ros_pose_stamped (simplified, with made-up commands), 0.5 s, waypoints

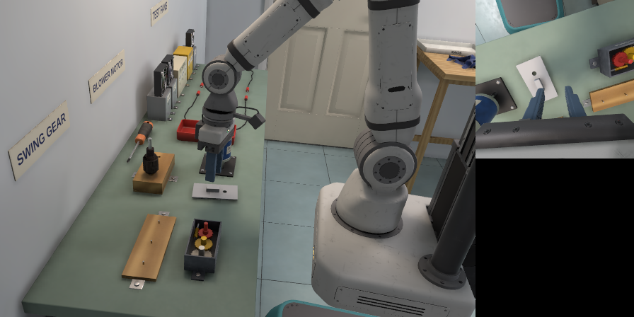R 421 52 82, 1 8 -100, 9 99 8, 34. Camera 254 823 589, 13 -85 -51, -98 -19 7
pose: {position: {x: 0.4207, y: 0.0518, z: 0.0822}, orientation: {x: 0.045, y: 0.998, z: 0.041, w: 0.005}}
gripper: {position: 0.0343}

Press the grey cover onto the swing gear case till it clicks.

pose: {position: {x: 0.4252, y: 0.0207, z: 0.0567}, orientation: {x: -0.094, y: 0.996, z: 0.004, w: 0.004}}
